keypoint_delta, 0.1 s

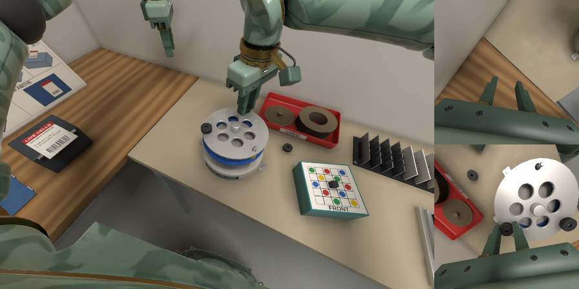R 74 279 305, -1 100 1, -74 0 -67, 24. L -145 242 524, 0 100 1, 6 0 -100, 37. Base. Head 17 56. Camera 409, 0 83 56, 100 0 0

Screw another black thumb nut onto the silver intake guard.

R501501501489499487511499508 L500500500500500500500500500 B500500500
